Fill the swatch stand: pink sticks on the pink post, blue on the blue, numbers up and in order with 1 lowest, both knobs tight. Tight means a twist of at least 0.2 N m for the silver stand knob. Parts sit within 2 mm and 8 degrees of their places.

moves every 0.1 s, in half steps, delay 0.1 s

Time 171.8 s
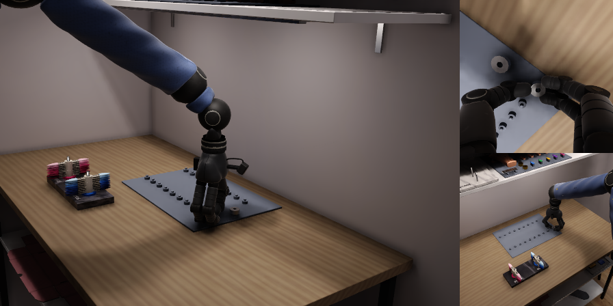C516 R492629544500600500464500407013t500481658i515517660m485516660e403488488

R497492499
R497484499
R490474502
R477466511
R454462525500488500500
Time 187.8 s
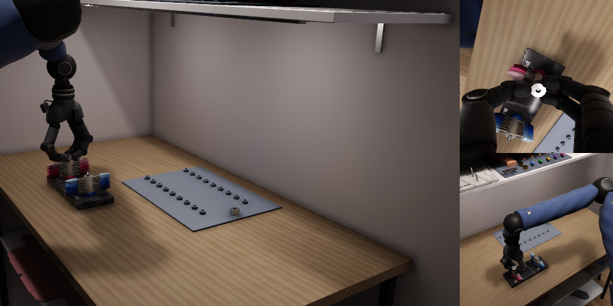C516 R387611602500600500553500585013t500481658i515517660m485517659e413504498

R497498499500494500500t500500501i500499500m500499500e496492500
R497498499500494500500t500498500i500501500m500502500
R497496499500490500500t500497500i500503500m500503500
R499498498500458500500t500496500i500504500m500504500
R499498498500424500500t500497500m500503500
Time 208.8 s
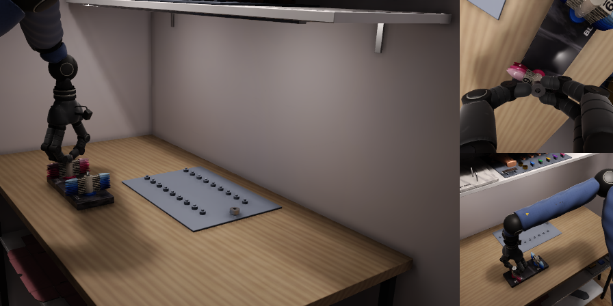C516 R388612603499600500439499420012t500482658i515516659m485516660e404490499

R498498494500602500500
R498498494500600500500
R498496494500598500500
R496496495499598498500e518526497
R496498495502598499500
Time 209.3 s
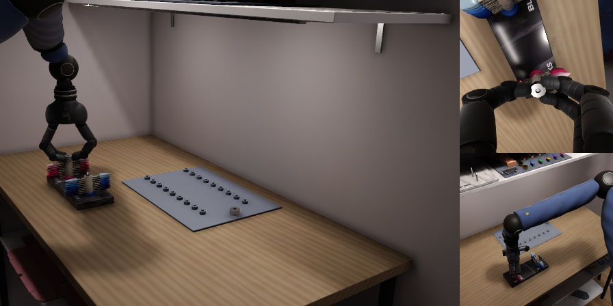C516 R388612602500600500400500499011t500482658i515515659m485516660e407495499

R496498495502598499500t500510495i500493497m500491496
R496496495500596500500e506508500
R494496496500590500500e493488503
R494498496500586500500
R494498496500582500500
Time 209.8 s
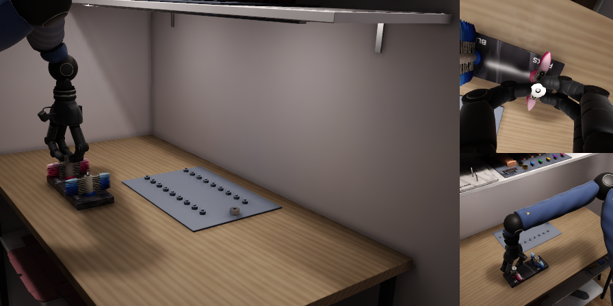C516 R388612602500600500433500574012t500482658i515516659m485516660e408495498

R495498498500582500500
R495498498500582500500
R495498498502582499500e500500500
R495498498502582499500
R495498498500574500500
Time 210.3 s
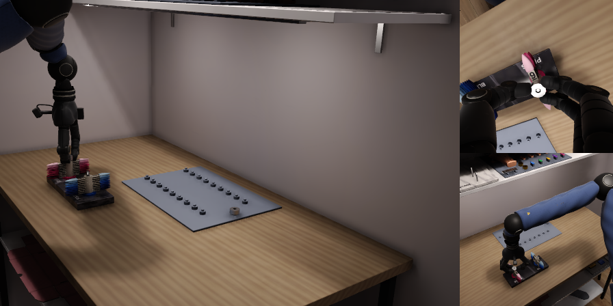C516 R387612602500600500501500600012t500482658i515516659m485516660e408496498

R497498499500546500500
hold
hold
R497498499500504500500
R497498499500522500500
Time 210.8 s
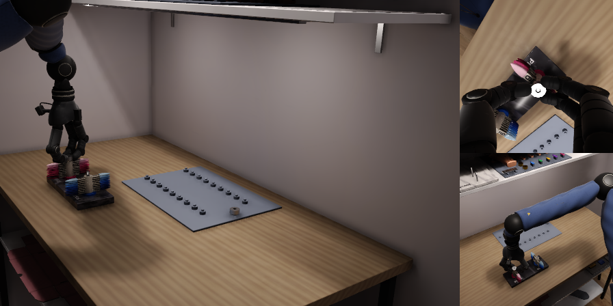C516 R387612602500600500529500596012t500482658i515516659m485517660e409497498

R496498500500536500500
R497498499500528500500
R497498499
hold
hold
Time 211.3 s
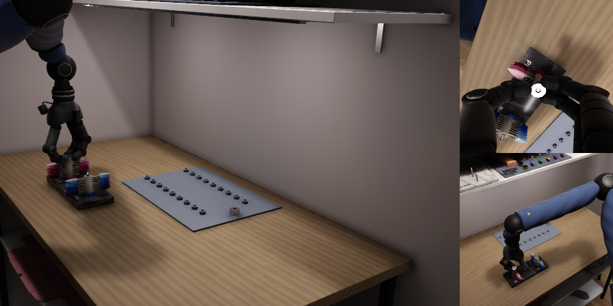C516 R387612602500600500544500590012t500482658i515515659m485517660e409497498

R497498499500522500500
R497498499500538500500
R497498499500530500500
R497498499500514500500
Ri500494497m500489494
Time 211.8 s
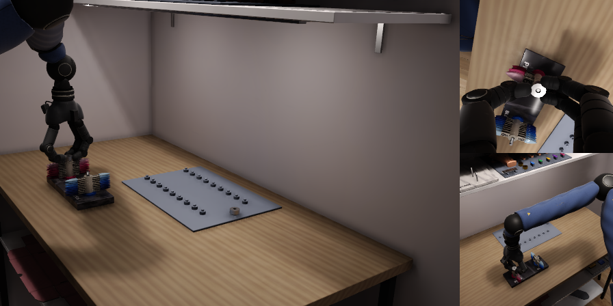C516 R387612602500600500559500581012t500481658i515515659m485517660e409498498

hold
R497498499500504500500
R497498499500520500500
R497498499500536500500
R499498498500530500500
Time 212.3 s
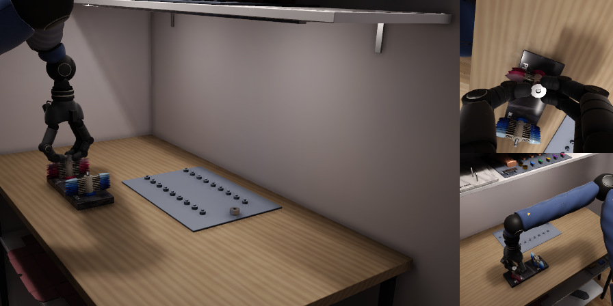C516 R387612602500600500568500573012t500482658i515514659m485519660e409498498

Rt500511494m500486493
R500496496500504500500
hold
Rt500509496i500496499m500488495
R499496496500498500500t500503499i500499500m500496499
R499498496500496500500t500499500i500501500m500501500
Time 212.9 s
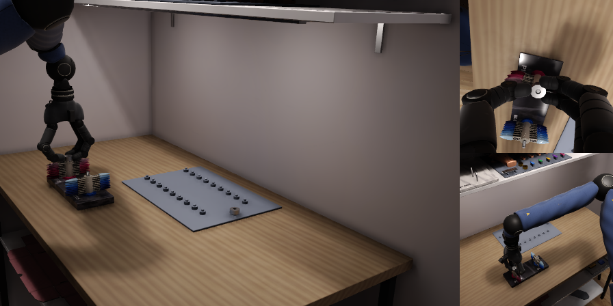C516 R387612602500600500572500570012t500481658i515514659m485519660e409498499

Rt500498500i500502500m500502500
Rt500497499i500504499m500502499
R501498497t500496500i500505500m500503500
R501494497t500492500i500512500m500507499
R499476498501502502500t500494501i500512501m500506500e493490492
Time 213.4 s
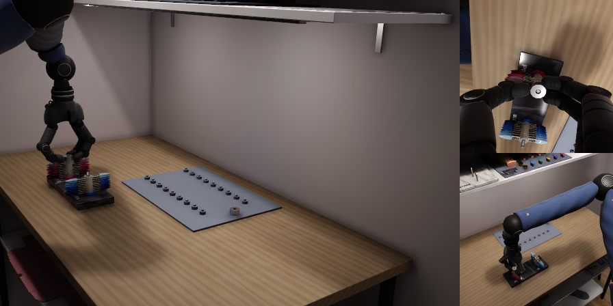C516 R387612602500600499571500570023t500476658i515520659m485524660e409498499

R503460497502506499500m500502500e482468486
R531462486i500502500e487478473
R564474471500496500500i500499500e495488461
R586492462498470501500e502502456
R590500461500444500500e504504460
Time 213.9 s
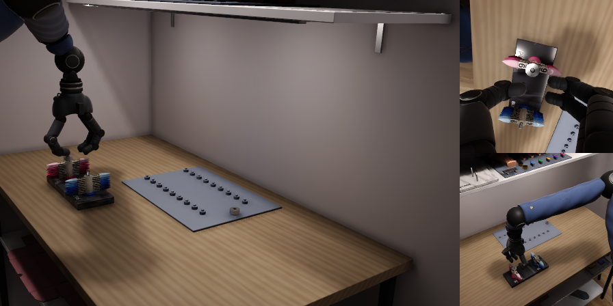C516 R401606596499600500563500578032t500472659i515527659m485526660e407493490

R590506461499428498500e507510463
R590504461499424498500
R592506460499424498500
R594508459499424498500
R594508459499424496500
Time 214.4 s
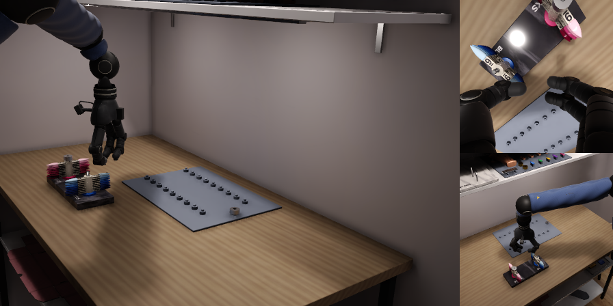C516 R425609586498600500500500600032t500472659i515527659m485526660e408495481

R592506462500422496500
R592508462501422497500
R592510460499424498500
R592512460499424496500
R594512459499422496500
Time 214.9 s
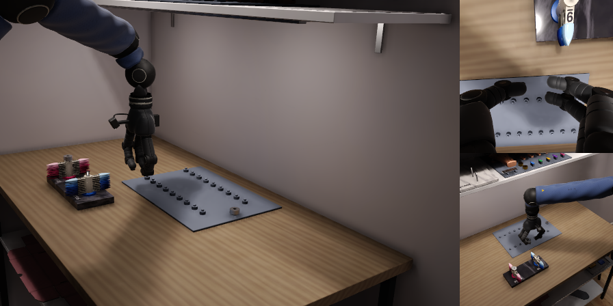C516 R448612578499600500441499581032t500472659i515527659m485526660e407494479

R595510458499420498500e494488522
R597512458499418498500e495488530
R599512457501416497500e497492536
R601512456501416497500e499498541
R601512456501416497500e501502547
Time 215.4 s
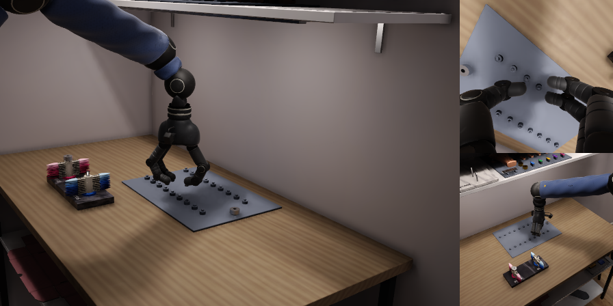C516 R477617566498600500401498512032t500472659i515527659m485526660e405490485

R602512458500416496500e506508554
R601514456500416496500
R597514458499414498500
R592512460499414498500
R568516471501416497500
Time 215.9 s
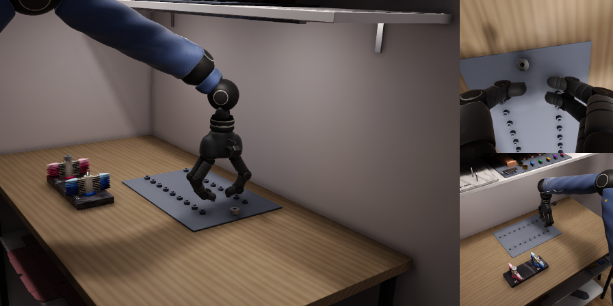C516 R501621556498600499416498446032t500472659i515527659m485526660e406492500

R542520481501418497500
R518514491501444497500
R502504499501476497500
R497498499
hold
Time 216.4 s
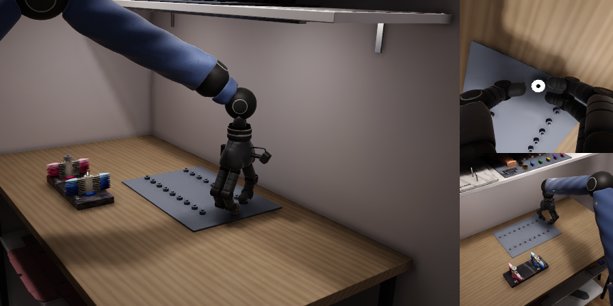C516 R507624554500600500444500417032t500472659i515527659m485526660e406494505

hold
R496506500
R494514500
R493520498
R495520498
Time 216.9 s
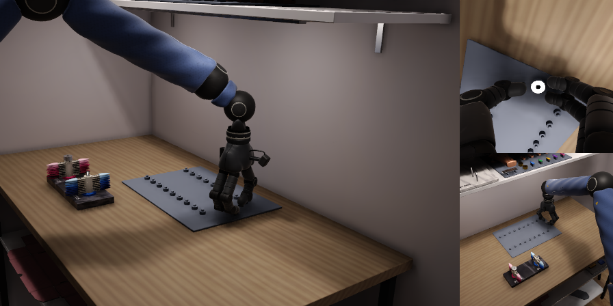C516 R506628554499600500444500417032t500472659i515527659m485526660e407495504

hold
R497500499
hold
hold
Rt500507500i500494501m500493500
Rt500511500i500489501m500489500
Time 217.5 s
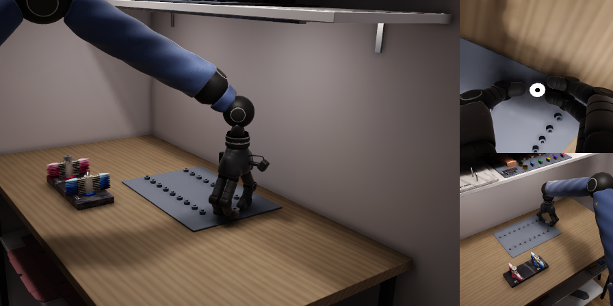C516 R506629554500600500444500417026t500475659i515524660m485523660e407496504

Rt500501499i500499500m500499499
Rt500502499i500499499m500499499
R497496499t500503497i500498498m500498498
Rt500506498i500495498m500495499
Rt500500501i500499501m500500501
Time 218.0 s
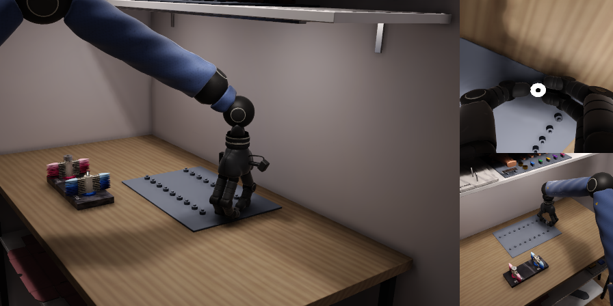C516 R506629554500600500444500417015t500481657i515519659m485519659e407496504

Ri500501501
Rt500501500i500499500m500499500
Rt500504498i500497499m500497499
Ri500497498m500496498
Rt500502499i500498499m500498499
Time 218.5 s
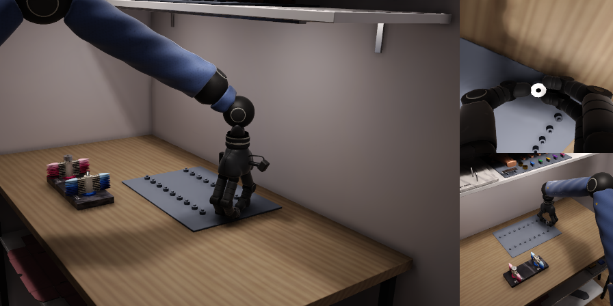C516 R506629554500600500444500417014t500481657i515518659m485518659e407496504

Rt500503499i500497499m500497499
hold
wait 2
R497492499
R497486499
R492476501
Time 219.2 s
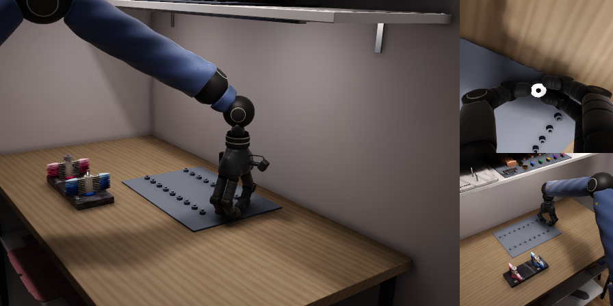C516 R506628554500600500444500417014t500481658i515518659m485518659e407495504

R475468503
R452464508500490500500
R422468513500464500500
R400474518500442500500
R391476519500432500500e454444499
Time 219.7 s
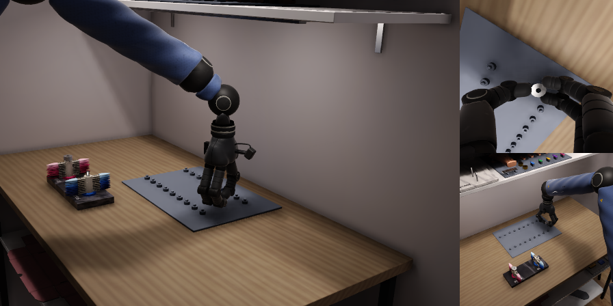C516 R489621557500600500470500405014t500481658i515518659m485518659e398483502

R391476519498430501500t500504499i500497499m500496499e466458479
R392478521498432501500i500496499e481474458
R390478521499432503500t500505498m500495498e490484446
R390478520499432503500e495492444
R390476520499432503500i500495498e501500442
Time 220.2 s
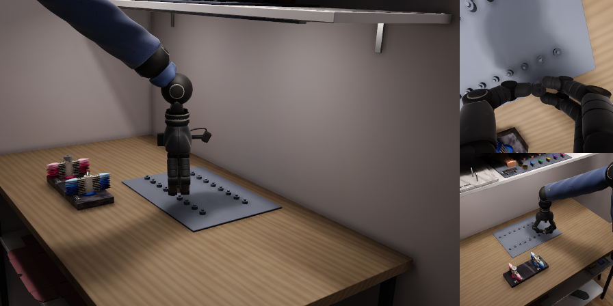C516 R463616562501600500525500403013t500482658i515518660m485517660e390473490

R390478520499432503500t500505498e507508441
R390478521499430503500e514518443
R390478521499430503500e522526446
R390478521499432503500e517524457
R390478521499432503500e509512473
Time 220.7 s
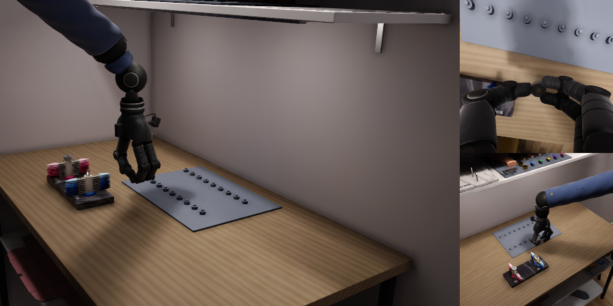C516 R435611567501600500577500437013t500482658i515517660m485517660e392475474

R390478521499432503500e506510483
R396478519499432503500e496496495
R408484517499432503500e485484506
R432492514499432503500e484480515
R456502509501442502500
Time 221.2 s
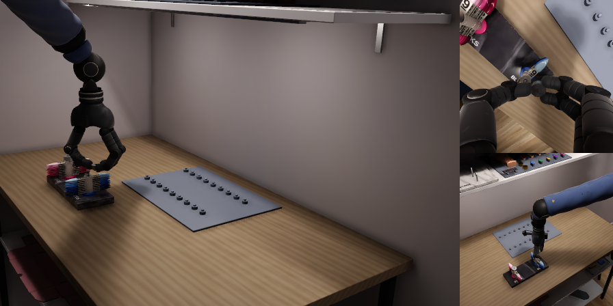C516 R410607572500600500600500500013t500482658i515517660m485517660e388472473

R480502504501468502500
hold
Ri500496498
Rt500503499i500497499m500497499
hold
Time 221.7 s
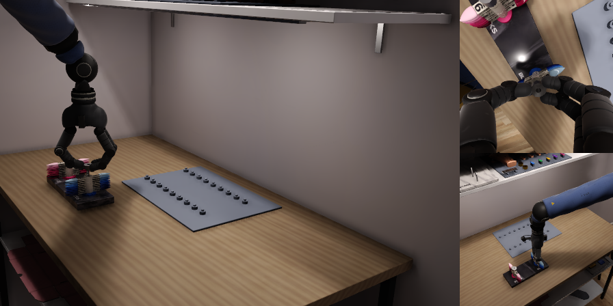C516 R409608572500600500600500508013t500482658i515517660m485517660e387471473

hold
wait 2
R497500497
R495502498
R495504498
R496504500
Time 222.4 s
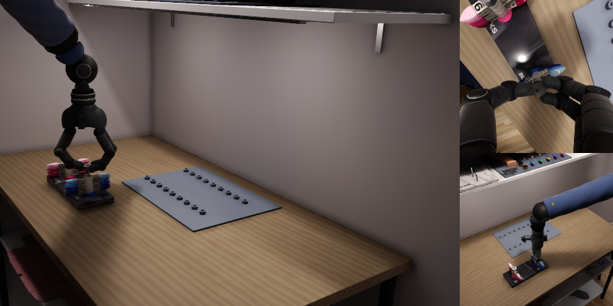C516 R408609572500600500600500508013t500482658i515517660m485517660e388471473

R497506499
R497508499
R497508499
R497504499
hold
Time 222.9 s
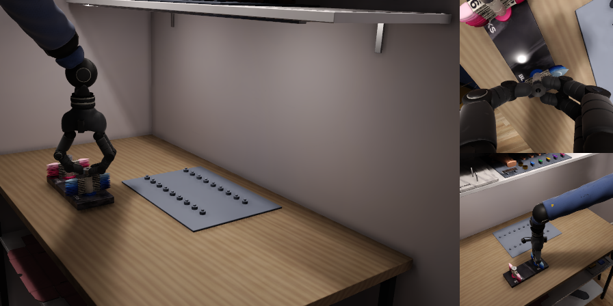C516 R408611572500600500600500508013t500482658i515517660m485517660e389472474

R497502499500506500500t500505498m500496499
R497502499500540500500t500505497i500496498m500496498
R498500501500576500500t500506497
R500500500500596500500
R500500500500602500500t500505498
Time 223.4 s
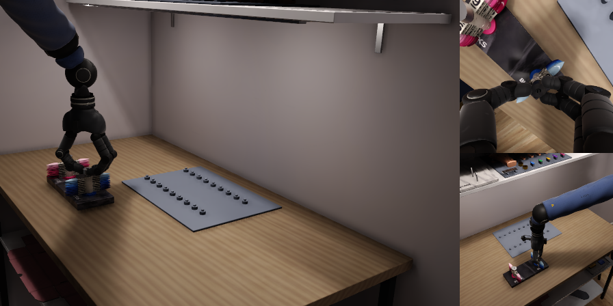C516 R408611572500600500593500464012t500482658i515517659m485517659e392476473

R500500500500602500500
R502500499500602500500
R502500499500600500500
R502500499500600500500
R502500499500602500500
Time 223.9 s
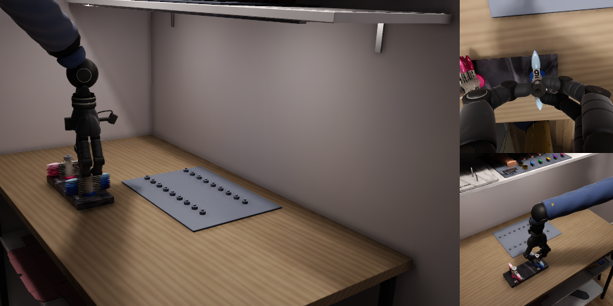C516 R409611573500600500530500405012t500482658i515517659m485517659e398482470

R501500497500602500500
R503500497500602500500
R503500497500600500500
R502500495500600500500
R500500496500602500500
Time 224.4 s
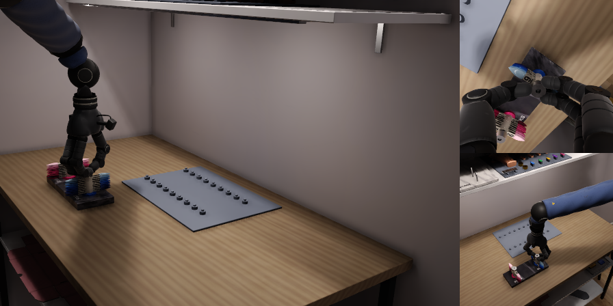C516 R410611572500600500436500423012t500482658i515517659m485517659e403489468

R500500494500602500500
R500498494500600500500
R500498494500600500500
R500500494500602500500
R497500493500602500500
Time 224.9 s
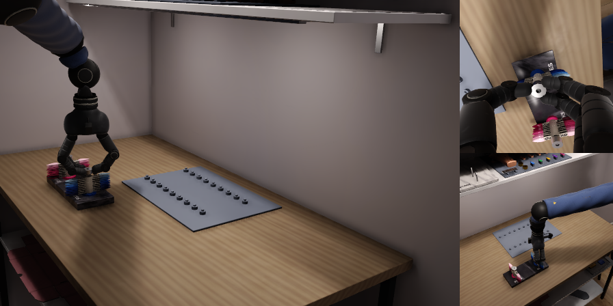C516 R410611572500600500400500494012t500482658i515517659m485517659e407496466

R497500493500600500500
R495500493500600500500
R495498493500602500500
R496500495500602500500
R494500496500602500500
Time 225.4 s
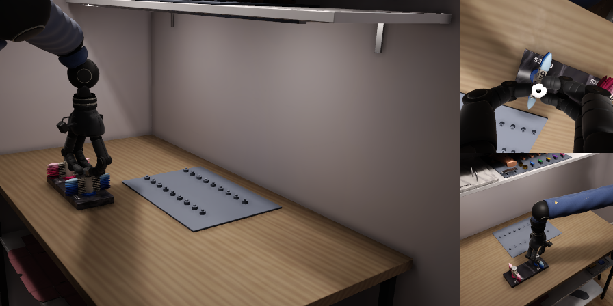C516 R410611571500600500440500580012t500482658i515517659m485518659e410502464

R494498496500598500500e506512500
R494500496500594500500e491482504
R494498496500594500500
R495498498500598500500e504506500
R495500498501600502500
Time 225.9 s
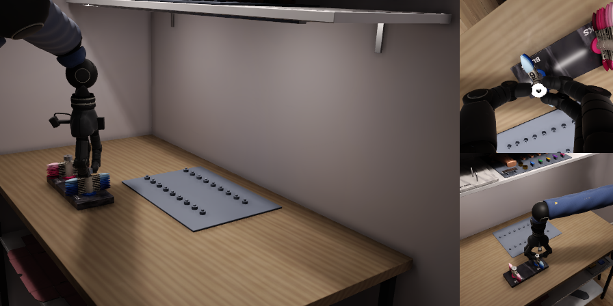C516 R409611571500600500522500598012t500482658i515517659m485518659e409501464

R496498500500600500500
R496498500500594500500
R496498500500562500500
hold
R497498499500504500500
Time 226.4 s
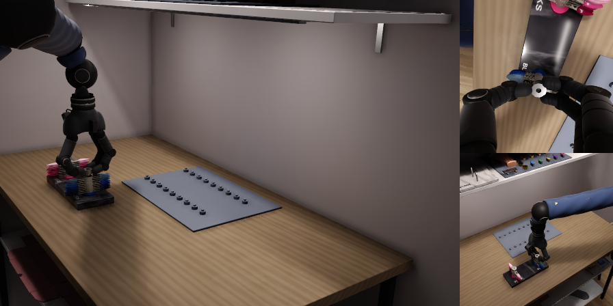C516 R408611571500600500569500572012t500482658i515517659m485517659e411504464

hold
Rt500504498i500497499m500496499
R497498499500498500500t500501500i500499500m500499500e497496499
R497498499500494500500t500499500i500501500m500501500e491484499
Rt500498500i500502500m500502500e487478501
R499498496500490500500t500497500i500503500m500504500e487478501
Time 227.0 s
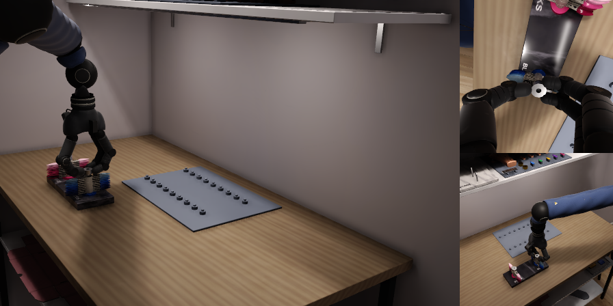C516 R408611571500600500567500574016t500481658i515519659m485519660e409500465

R499498498500458500500t500496500i500504500e489482500
R500498496500424500500t500497500m500503500
R501496497500406500500m500501500
R501496497500402500500i500500499
R499496498500400500500i500499500
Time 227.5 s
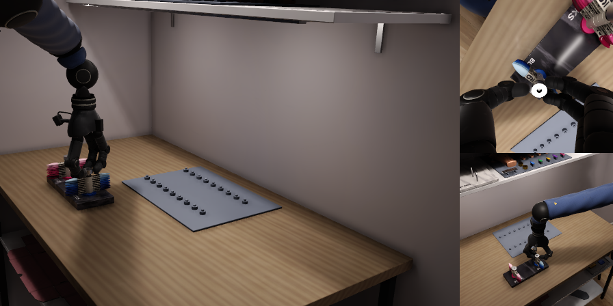C516 R409611571500600499510501599022t500477658i515523659m485522660e406494465

R500496500502400499500
R500496500502402499500t500499500e487480505
R500498500500402500500
R500496500499402498500
R500496500500404500500i500501500
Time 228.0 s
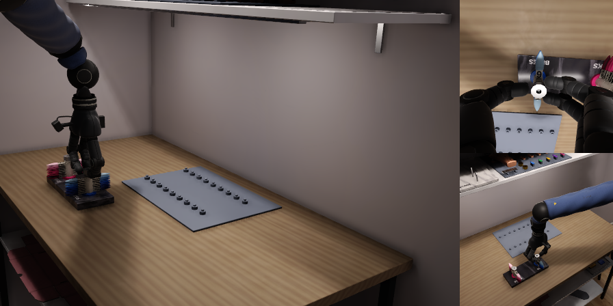C516 R409612571500600500423500564023t500476658i515522659m485522660e402488467

R500496500500406500500e501502502
R500496500500406500500
R500498500500404500500m500501500
R499496503500402500500
R496496501500400500500
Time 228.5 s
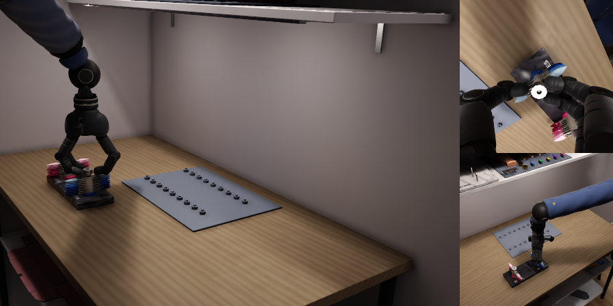C516 R410611572499600500402499482024t500476658i515523660m485523660e399485469

R496496501500398500500
R496496501502396499500
R496498501502396499500
R496496501502398499500
R496496501499398498500e479472519
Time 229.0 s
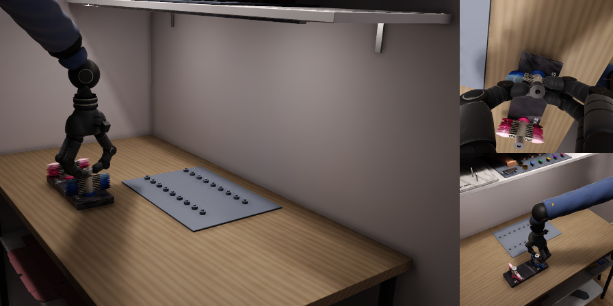C516 R409612572500600500456500410024t500476658i515523660m485523660e394478472

R496496501499396498500
R496496500500396500500
R495496498500396500500
R495496498500398500500
R495496498500398500500
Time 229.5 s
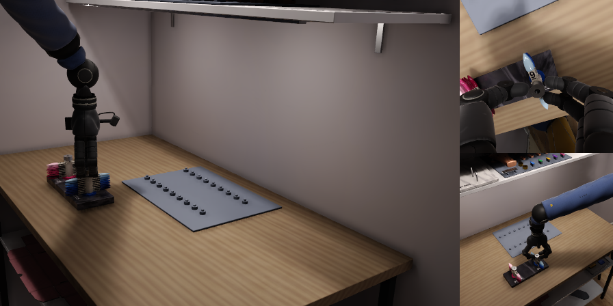C516 R409611572500600500546500411024t500476658i515523660m485523660e388471476

R495498498500396500500e477476518
R495498498500396500500
R495496498500396500500
R496496495500398500500
R498496494500424500500
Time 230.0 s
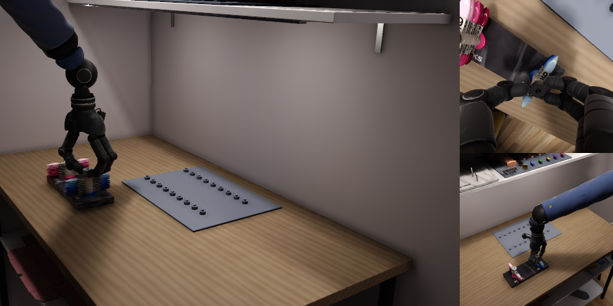C516 R408612572500600500598500483024t500476658i515523660m485523660e380464480

R497496497500462500500
R497496499
hold
hold
R497496499500502500500t500505500i500496500m500495500
R496496501500506500500e519516493
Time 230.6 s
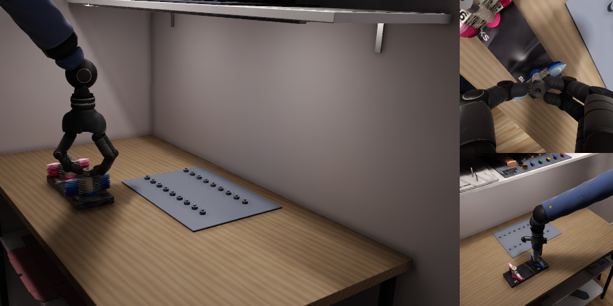C516 R408611572500600500600500492024t500476658i515523660m485523660e379463481

Ri500496500e527524487
R498498501500504500500t500503500i500496500m500496500e531526486
R497496499500504500500t500499500i500499500m500499500e527524487
R497496499500506500500t500501499i500499499m500498499e527524487
R498498501500524500500t500504497i500497498m500496498e538538481
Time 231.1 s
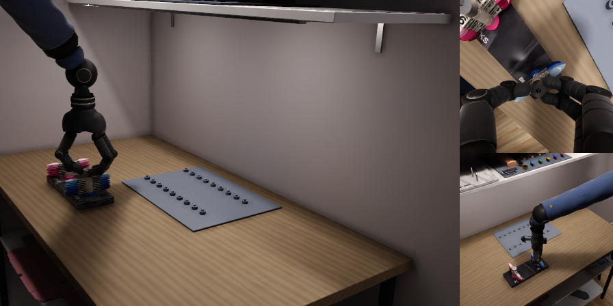C516 R408611572500600500599500487016t500480658i515519660m485519660e385468477

R498498501500552500500t500503498i500498499m500497498
R498498501500572500500t500504498i500497499m500496498
R498496501499584498500
R501496502500594500500t500504499i500496499m500496499
R501496502500602500500t500505498m500495498
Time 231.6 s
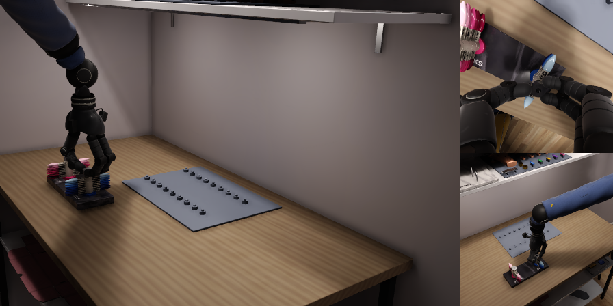C516 R408611572500600500577500437014t500481657i515518659m485518659e392475473

R500498500500604500500
R500498500500602500500m500495498
R502496499500602500500
R501498497499604498500
R501498497499604498500
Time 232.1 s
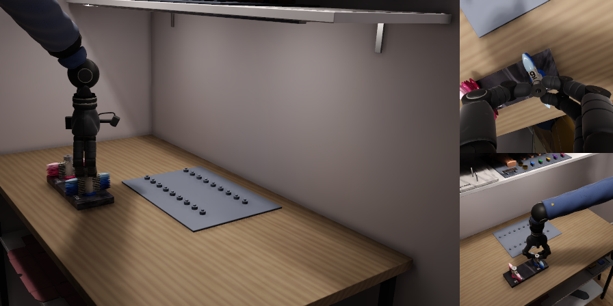C516 R409611573499600500496500400013t500481658i515517659m485517660e398483470

R501498497500602500500
R500498496500598500500
R499498496500594500500e511516496
R499498496500594500500e506508498
R499496496500598500500
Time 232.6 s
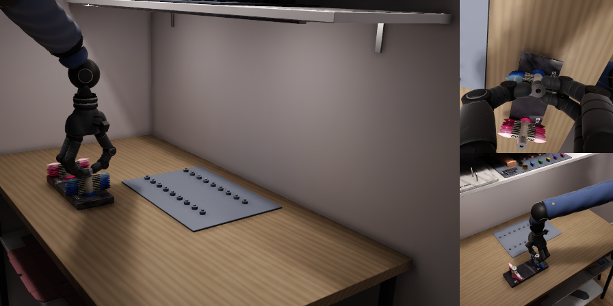C516 R410611572500600500419499441013t500481658i515517659m485517660e401487468

R499498496500600500500
R498498494500602500500
R498498494499600498500
R496498495499598498500
R496498495500598500500
